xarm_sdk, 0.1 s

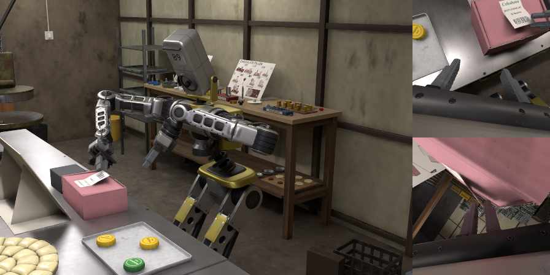R 493 -10 118, 44 82 -36, -69 5 -72, 14. L 418 214 195, 47 -33 -82, -57 -82 0, 75. Base. Camera 1215 1656 703, -57 -78 -25, -81 59 0
right.set_servo_cartesian([493.1, -10.1, 117.9, -116.8, 36.0, -45.1])
right.set_gripper_position(108)
left.set_servo_cartesian([417.9, 213.7, 194.7, 179.9, -35.1, -35.0])
left.set_gripper_position(579)
base.move(0.0, 0.0, 0.0)

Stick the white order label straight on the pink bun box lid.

right.set_servo_cartesian([484.1, -6.4, 131.3, -119.0, 36.0, -48.4])
left.set_servo_cartesian([417.7, 213.5, 195.0, 180.0, -35.1, -35.0])
